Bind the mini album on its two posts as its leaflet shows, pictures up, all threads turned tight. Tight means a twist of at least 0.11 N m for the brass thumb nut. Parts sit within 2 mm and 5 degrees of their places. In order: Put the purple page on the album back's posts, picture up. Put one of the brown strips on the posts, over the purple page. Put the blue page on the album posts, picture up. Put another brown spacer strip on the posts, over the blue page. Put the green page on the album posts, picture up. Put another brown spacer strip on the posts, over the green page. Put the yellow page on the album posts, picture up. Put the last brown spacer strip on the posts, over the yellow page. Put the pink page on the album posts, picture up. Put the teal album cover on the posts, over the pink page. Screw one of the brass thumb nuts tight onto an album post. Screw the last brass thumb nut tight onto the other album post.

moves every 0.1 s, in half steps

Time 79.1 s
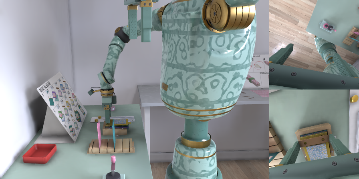C514 R466618559501600500495500600079e483513609 L503507408499600501475499597110e571430395

R500514500
R500512500
R500508500
R500504500
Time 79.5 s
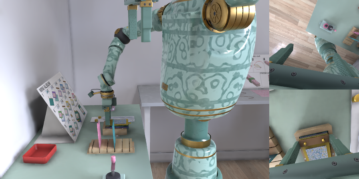C514 R466620559501600500495500600079e483515608 L503507408499600501475499597110e571430395

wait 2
R502500500
R502502500
hold
R500500500500500500513
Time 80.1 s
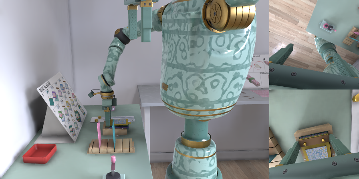C514 R466620559501600500495500600079e483515608 L503507408499600500475499597110e571430395

hold
hold
hold
R502496500
R502480500
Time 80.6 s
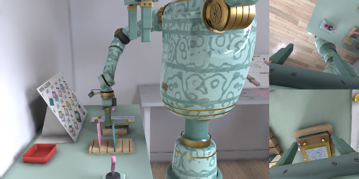C514 R466620559501600500495500600092e483515608 L503507408499600500475499597110e571430395

R500462496500500496500
R494442480500500490500e486466498
R491430460500500484500e474464481
R485426442500500482500e465466465
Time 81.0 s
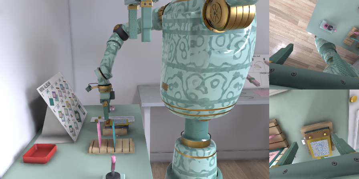C514 R465609555507600500495500600092e481509608 L503507408499600500475499597110e571430394

R483430432500500480500
R484442422502500478500
R486456412502498478503
R492476402500498478500
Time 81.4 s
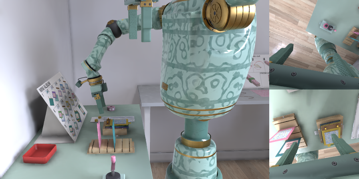C514 R461597539522598501495500600092e472505595 L503507408499600500475499597110e571430394

R494492398500500480505
R496500400500500482500
R496502406500500484500
R498502428500500488500
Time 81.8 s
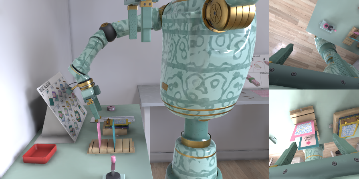C514 R460596518535593502495500600097e466509574 L503507408499600500475499597110e571430395

R499502452500500492500
R500500478
R500500494
hold
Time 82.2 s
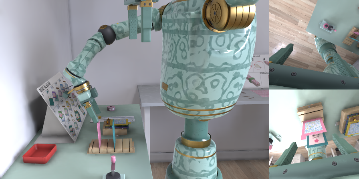C514 R460596511539592502495500600097e466511567 L503507408499600500475499597110e571430394

hold
R502516502500500500497
R502532502500500500495e504516490
R502544502e506524486
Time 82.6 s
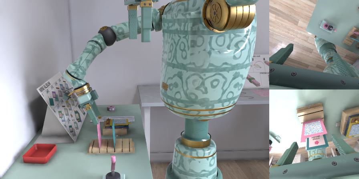C514 R460600511539592502495500600092e466513566 L503507408499600501475499597110e571430394

R502546500e508528484
R502540500e508526488
R500528500e506518492
R502514500e504508496
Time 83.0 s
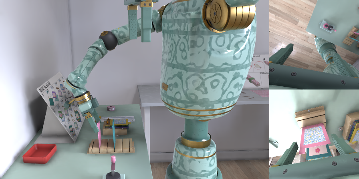C514 R460608511539592502495500600092e468518563 L503507408499600501475499597110e571430394

hold
hold
R500500502500502500482
hold
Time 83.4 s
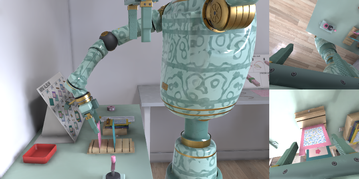C514 R460609511539592502495500600082e468518563 L503507408499600500475499597110e571430394

R500500500500500500500
hold
R500496500
R500480500
R498462502
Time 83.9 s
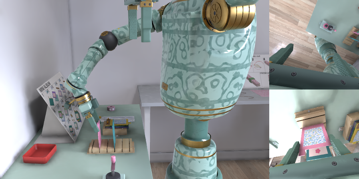C514 R460607511539592502495500600079e468517564 L503507408499600501475499597110e571430394

R498446516
R497440536
R497452566
R498470590500500502500e506466584
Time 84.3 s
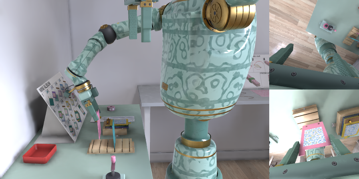C514 R459596519538592502495500600079e466510574 L503507408499600501475499597110e571430394

R508482598500500510500e516466596
R518488590500500520500
R528494573499500530500
R535498555499500534500
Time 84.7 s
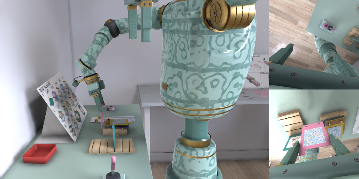C514 R462594537525597501495500600079e471503595 L503507408499600501475499597110e571430394

R535500543499500536500
R535502537499500536500
R535504533499500536500
R533508531499498536500
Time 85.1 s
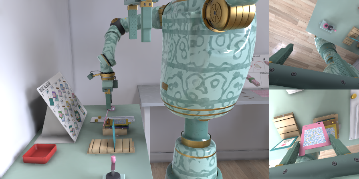C514 R470594546499600500496500600079e479502608 L503507408499600501475499597110e571430394

R531510527497498536500
R531512525497500536500
R530512523497500538500
R530514521499500538500
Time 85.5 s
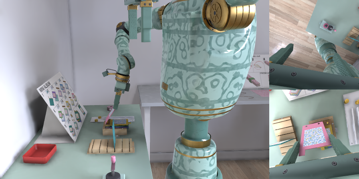C514 R477597551473596499495500600079e486508615 L503507408499600501475499597110e571430394

R530518517499500538500
R528520515497500538500
R528520515497500538500
R528520515497500538500e538560501
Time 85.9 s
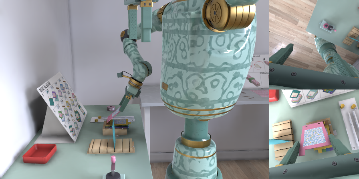C514 R483601555448585497495500600079e492518616 L503507408499600501475499597110e571430394

R526524515497500538500
R524526515499500538500
R522526512499500538500
R522528510497500538500
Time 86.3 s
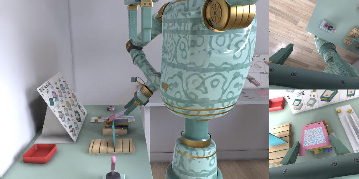C514 R488606558427568496495500600079e500531614 L503507408499600501475499597110e571430394

R524530511497500538500
R524530511499500536500
R522528510499500534500
R518524508499500530500
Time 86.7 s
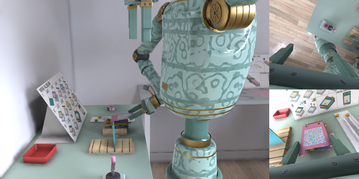C514 R493612560411546495495500600079e509543610 L503507408499600501475499597110e571430394

R510516504500500520500
R504510502500500510500
hold
hold
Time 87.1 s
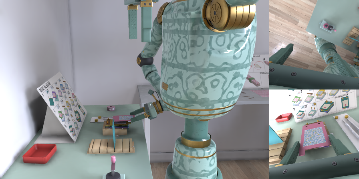C514 R494615561407536495495500600079e513547607 L503507408499600501475499597110e571430394

hold
R486498500
R470498499
R462498497
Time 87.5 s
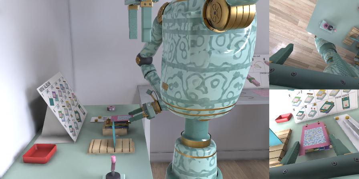C514 R491615560407537495495500600079e512546608 L503507408499600500475499597110e571430394

R464498497e472490495
R474502499
R488508500500500498500
R498512500
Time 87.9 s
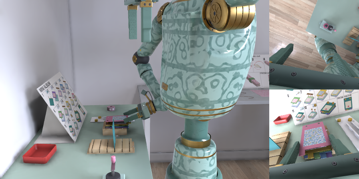C514 R486616560407537495495500600079e508545606 L503507408499600501475499597110e571430394

R500512500502500498500
R500510500502500498500
R500508500500500496500
R502506500
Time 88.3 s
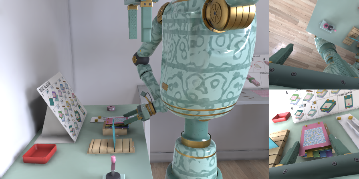C514 R486618560408539495495499600079e507546606 L503507408499600500475499597110e571430394

hold
hold
R500500500
R500500500500500500513
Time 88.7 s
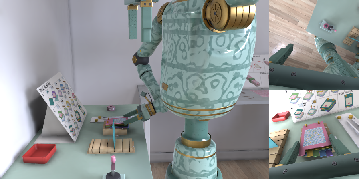C514 R486618560408539495495500600079e508546606 L503507408499600500475499597110e571430394

hold
hold
hold
R500496500
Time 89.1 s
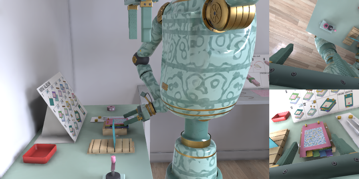C514 R486618560408539495495500600092e508546605 L503507408499600500475499597110e571430394

R500480500500500494500
R500464498500500486500
R494458490501500474500
R488458482501500466500
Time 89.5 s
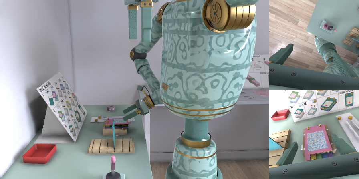C514 R485611559414552495495500600092e504540610 L503507408499600500475499597110e571430394

R485462476503500462500
R485466472503500462500e458450507
R485468470501500462500e460452503
R485468470501500462500e462452503
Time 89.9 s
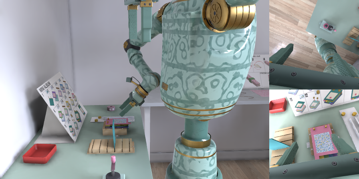C514 R482604553432573497495500600092e495529612 L503507408499600500475499597110e571430394

R485470472501500462500e466454499
R487470470501500462500
R489472468503500462500
R489474466503500462500
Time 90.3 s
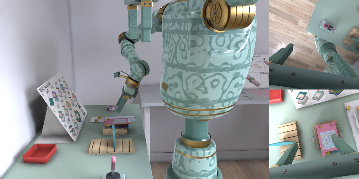C514 R479598546455589498495500600092e488520611 L503507408499600500475499597110e571430394

R491480462501500462500
R493484458501500462500
R493490456503500460500
R495492452503500460503
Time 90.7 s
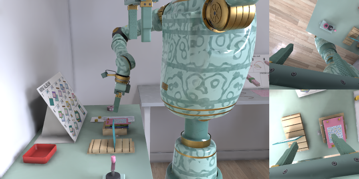C514 R477595537481598499495500600094e480514605 L503507408499600500475499597110e571430394

R497496448501500460500
R499500446501500462500
R497502444503500462500
R497502444503500460500
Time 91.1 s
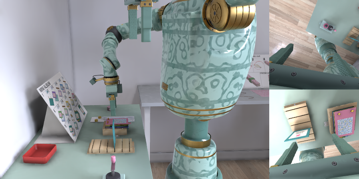C514 R476595525509600501495499600095e473512593 L503507408499600500475499597110e571430395

R499500444501500460500
R499500446501502462503
R499500450501502466500
R499498460501500472500
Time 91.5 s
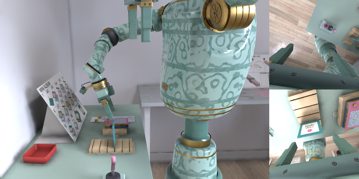C514 R475595514535594502495500600098e469514580 L503507408499600500475499597110e571430395

R501498476
R500498492500500496500
hold
R502500502
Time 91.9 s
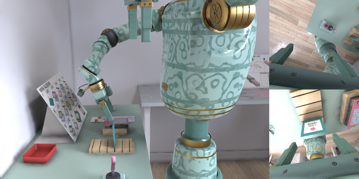C514 R475595512539592502495500600098e468515576 L503507408499600500475499597110e571430394

hold
hold
hold
hold
R502516500
